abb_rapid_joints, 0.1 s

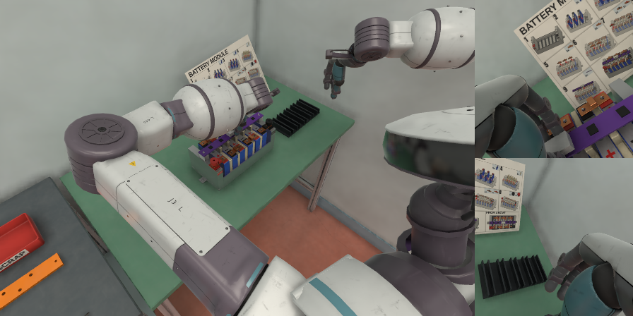R joints 153 68 -116 127 68 -87 88, 638 -339 299, -1 0 -100, 86 -52 -1, 31, tips 21 32 154, 34 84 155, 9 84 155. L joints 127 25 -107 104 57 -81 101, 771 -16 162, 3 2 -100, -96 -27 -3, 18, tips 21 -38 152, 34 -76 154, 8 -77 154. Torso joints 436. Base. Camera 101 331 850, 58 -32 -75, -50 -87 -2
T_ROB_R: MoveAbsJ [153.0,68.0,-116.1,126.8,68.0,-86.8,88.2], vmax, fine, tool0;
T_ROB_R: g_MoveTo 31.4;
T_ROB_R: Set_thumb [20.9,32.1,153.5];
T_ROB_R: Set_index [34.0,84.1,155.0];
T_ROB_R: Set_middle [9.1,83.7,154.7];
T_ROB_L: MoveAbsJ [127.5,24.7,-106.8,103.9,56.7,-80.8,100.7], vmax, fine, tool0;
T_ROB_L: g_MoveTo 17.9;
T_ROB_L: Set_thumb [21.3,-38.4,152.4];
T_ROB_L: Set_index [33.9,-76.4,154.2];
T_ROB_L: Set_middle [8.4,-76.9,153.9];
Set_torso [436.1];
Set_base [0.0,0.0,0.0];

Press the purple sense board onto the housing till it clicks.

T_ROB_R: g_MoveTo 31.6;
T_ROB_R: Set_thumb [20.8,32.2,153.5];
T_ROB_R: Set_index [33.9,84.2,155.0];
T_ROB_R: Set_middle [9.1,84.0,154.7];
T_ROB_L: MoveAbsJ [127.4,24.7,-106.7,103.9,56.7,-80.9,100.7], vmax, fine, tool0;
T_ROB_L: g_MoveTo 15.6;
T_ROB_L: Set_thumb [21.3,-38.3,152.5];
T_ROB_L: Set_index [33.9,-76.5,154.2];
T_ROB_L: Set_middle [8.4,-77.0,154.0];
Set_base [-0.1,0.0,0.0];
